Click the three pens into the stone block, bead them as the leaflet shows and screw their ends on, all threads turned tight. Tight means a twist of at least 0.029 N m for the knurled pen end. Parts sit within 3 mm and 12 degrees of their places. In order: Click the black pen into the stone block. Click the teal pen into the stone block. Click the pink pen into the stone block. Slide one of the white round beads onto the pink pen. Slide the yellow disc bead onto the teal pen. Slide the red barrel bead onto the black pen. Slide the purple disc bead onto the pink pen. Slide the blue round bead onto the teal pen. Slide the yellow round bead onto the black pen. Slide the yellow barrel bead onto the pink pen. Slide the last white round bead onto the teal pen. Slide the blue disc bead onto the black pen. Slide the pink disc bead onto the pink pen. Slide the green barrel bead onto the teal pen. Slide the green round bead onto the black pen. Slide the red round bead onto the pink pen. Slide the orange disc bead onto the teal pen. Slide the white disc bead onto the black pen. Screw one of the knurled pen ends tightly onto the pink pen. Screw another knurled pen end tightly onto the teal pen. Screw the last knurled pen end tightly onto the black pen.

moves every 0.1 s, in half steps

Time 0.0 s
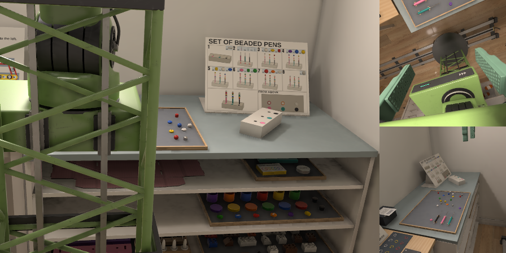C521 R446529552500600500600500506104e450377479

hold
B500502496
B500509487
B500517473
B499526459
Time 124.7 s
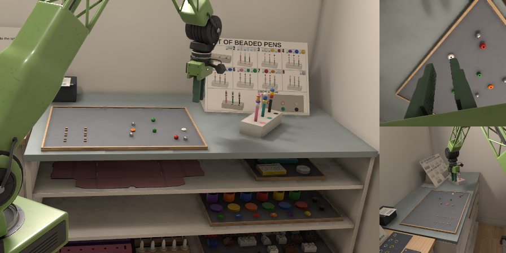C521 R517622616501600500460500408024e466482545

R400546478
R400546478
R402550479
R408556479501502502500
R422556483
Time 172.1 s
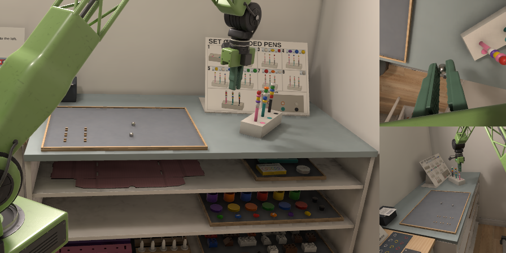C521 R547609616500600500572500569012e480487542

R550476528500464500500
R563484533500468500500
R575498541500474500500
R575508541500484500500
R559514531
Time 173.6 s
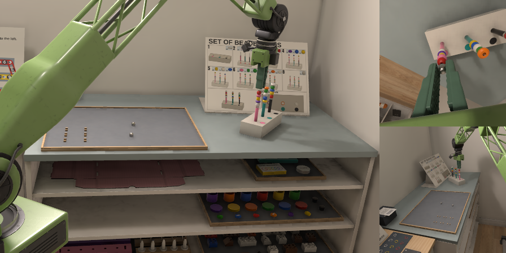C521 R569611627500600500551500586012e495503551

R500512500
R501510502
hold
hold
R500504500500534500500
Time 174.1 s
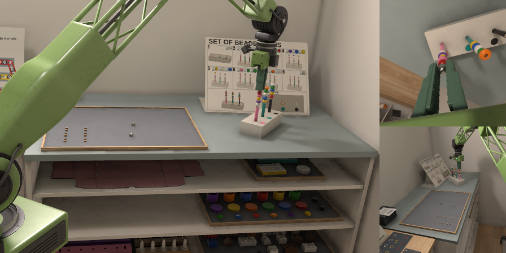C521 R569612627500600500553500585012e495504551

R500504500500568500500
R500504500500582500500
R500502500500582500500
R500502500500582500500
R500502500500584500500
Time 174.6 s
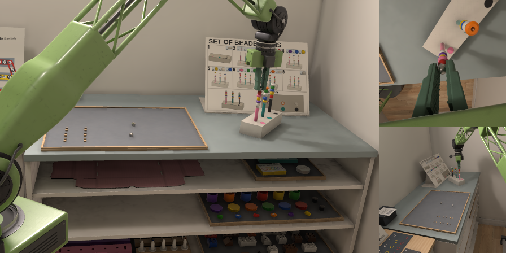C521 R569612627500600500596500526012e495504551

R500502500500582500500
R500502500500582500500
R500502500500582500500
R500502500500582500500
R498502501500582500500
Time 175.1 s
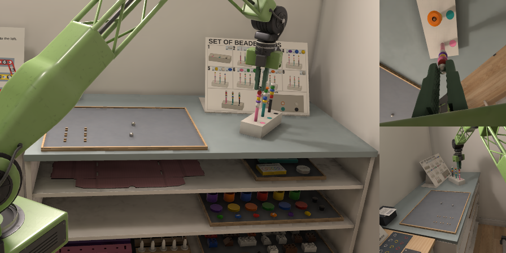C521 R569612627500600500588500453012e495503551

R498502501500582500500
R500502500500580500500
R501502502501580502500
R501502502501582502500
R498502501500582500500
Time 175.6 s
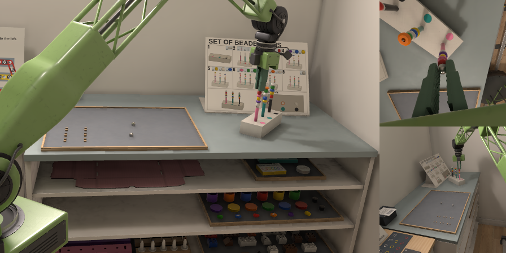C521 R569612627500600500532500405012e495504551

R498502501500582500500
R500502503500582500500
R501502502500582500500
R500502503500582500500
R501502502500582500500
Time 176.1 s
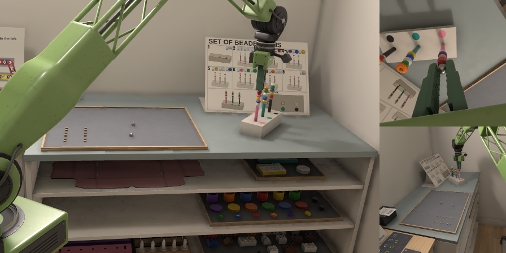C521 R569612627500600500458500409012e495504551

R501502502500580500500
R501502502502580499500
R500502503502582499500
R500502503500582500500
R501502502500582500500
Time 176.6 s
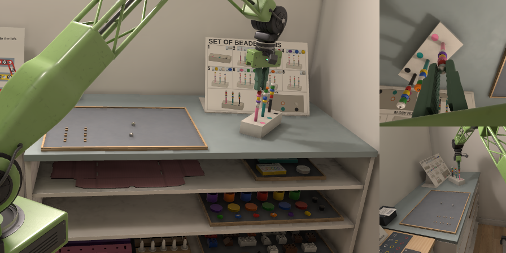C521 R569613627500600500407500463012e495504551

R501502502502582499500
R501502502502582499500
R501502502501582502500
R501502502501580502500
R501502502500578500500
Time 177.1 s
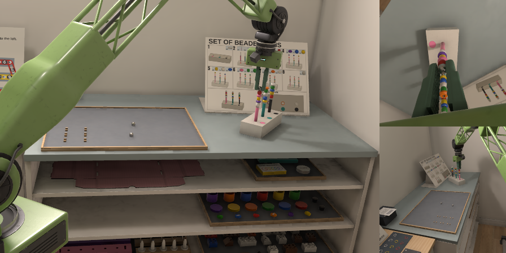C521 R569613627500600500407500536012e495504551

R501500502500554500500
R501496502500524500500
hold
hold
hold
R501496502502498499508
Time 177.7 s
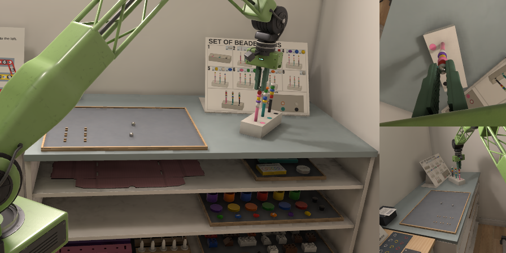C521 R569613627500600500415500553012e495504551

hold
R500496500
hold
R500500500500486500500
R500500500500456500500
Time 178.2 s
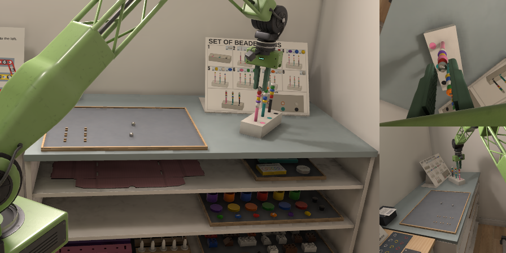C521 R569612627500600500411500545020e495503551

R500500500500428500500
R498500501500418500500
R498500501500416500500
R500500500500416500500
R499500498500416500500
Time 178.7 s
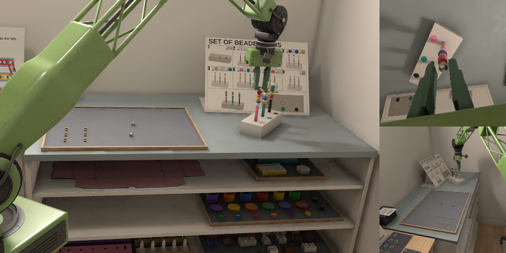C521 R569612627500600501404500472020e495504551

R499500498500418500500
R500500500500418500500
R500500500500416500500
R500502500500416500500
R500500500500416500500
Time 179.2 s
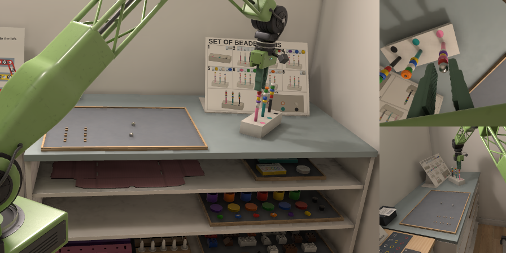C521 R569612627500600500451500413020e495504551

R500500500500418500500
R500500500500418500500
R499500498500416500500
R499500498500416500500
R500500500500416500500
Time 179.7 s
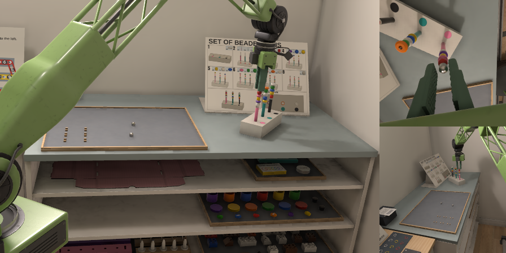C521 R569612627500600500526500403020e495503551

R502500499500418500500
R502502499502418499500
R500500500502416499500
R500500500499416498500
R500500500499416498500
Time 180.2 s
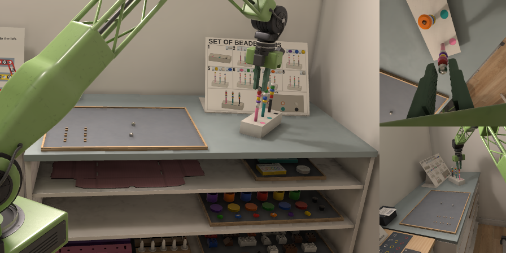C521 R569612627500600500586500449020e495503551

R500500500500418500500
R500500500500418500500
R502502499500416500500
R500500500500416500500
R500500500500416500500
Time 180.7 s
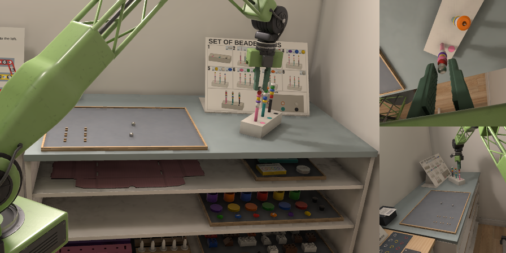C521 R569612627500600500597500523020e495503551

R500500500500416500500
R502500499500418500500
R501500502500418500500
R501502502500416500500
R501500502500416500500
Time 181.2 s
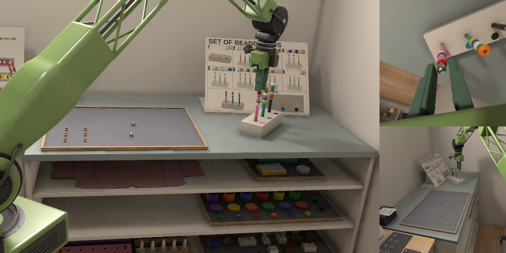C521 R569612627500600500554500584020e495504551

R500500500500418500500
R500500500502418499500
R500502500502416499500
R500500500500416500500
R498500501499416498500
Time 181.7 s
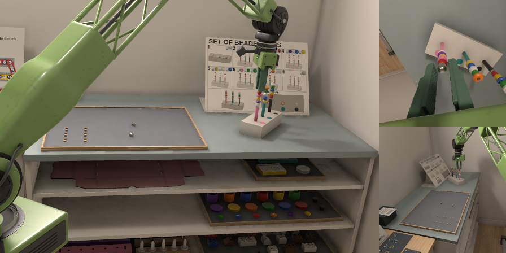C521 R569613627500600500480500598020e495504551

R498500501499418498500
R500498500500436500500
R501502502500468500500
R500500500
hold
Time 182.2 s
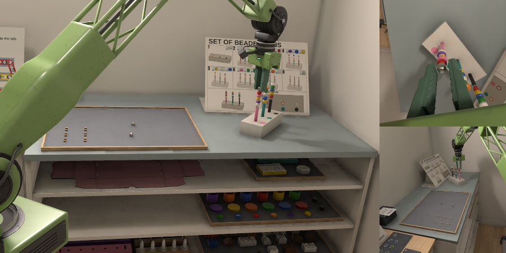C521 R569612627500600500445500584020e495504551

hold
R500500500500500500490
hold
hold
hold
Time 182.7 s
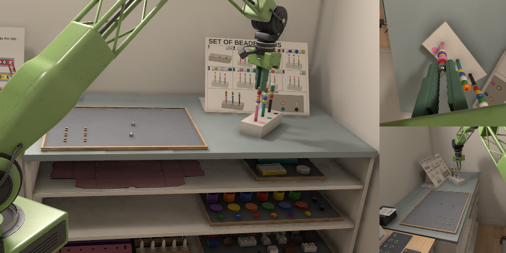C521 R569612627500600500445500584012e495504551

R500500500500518500500
R500500500501552502497
R500500500501576502500
R500500500500582500500
R500500500500582500500
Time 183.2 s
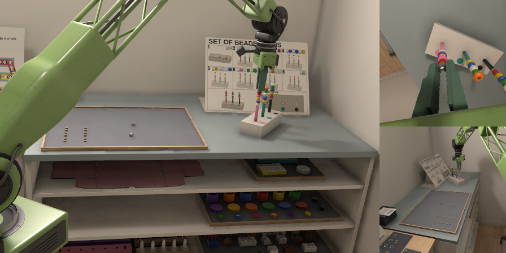C521 R569612627500600500497500600012e495504551

R500500500500584500500
R500500500500584500500
R498500501500582500500
R500500500500582500500
R500500500501584502500
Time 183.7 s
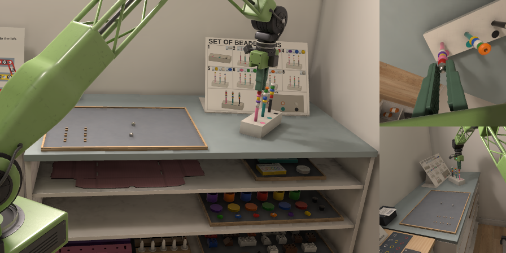C521 R569612627500600500568500574012e495504551

R500500500501584502500
R498500501500584500500
R498500501500582500500
R498500501500582500500
R501500502500584500500
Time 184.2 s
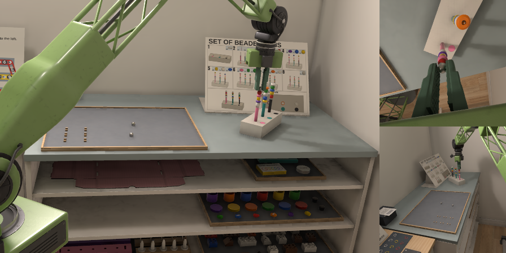C521 R569613627500600500600500506012e495504551

R500500503500584500500
R498500501500584500500
R498500501500582500500
R501500502503582500500
R501500502503584500500
